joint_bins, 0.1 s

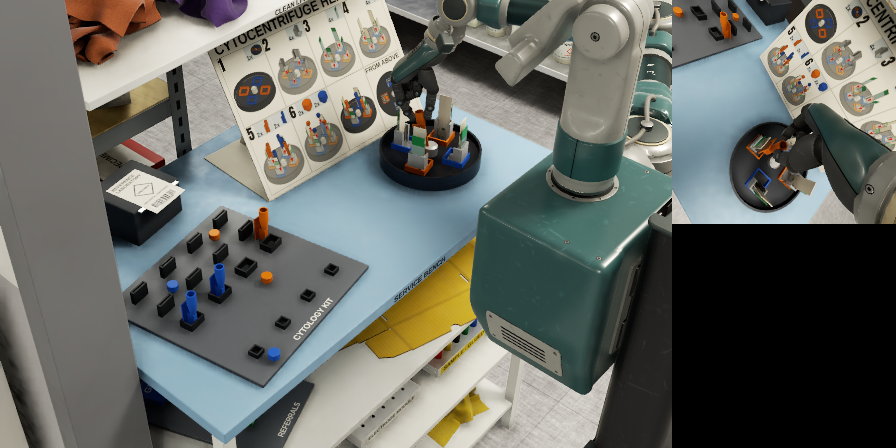R joints 92 68 -97 82 102 -63 -17, 559 -362 131, -23 -4 -97, 85 49 -22, 4, tips 15 33 124, 16 58 126, 6 45 63, -10 43 56, -22 42 51. Torso joints 690. Base. Camera -343 834 1113, 52 -56 -64, -74 -68 0

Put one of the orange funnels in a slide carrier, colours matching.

128 128 128 128 127 129 130 0 128 128 128 128 128 128 128 128 128 128 128 128 128 128 128 128 128 128 128
